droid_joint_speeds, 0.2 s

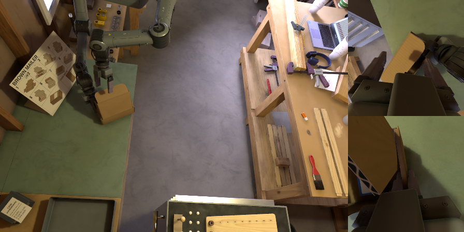R joints 17 -4 -14 69 -22 -55 -2, 589 -34 903, 42 32 -85, 62 -78 1, 14. L joints 88 10 -98 91 -83 -30 142, 545 28 1126, 46 10 -88, -41 -86 -31, 89. Torso joints 605. Base. Camera 1180 365 2238, -45 6 -89, -17 97 15

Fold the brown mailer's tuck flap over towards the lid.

[0.00, 0.00, 0.00, 0.00, 0.02, 0.00, 0.01, 1.00, 0.00, 0.00, 0.00, 0.00, 0.00, 0.00, 0.00, 0.06, 0.000, 0.000, 0.000, 0.00]
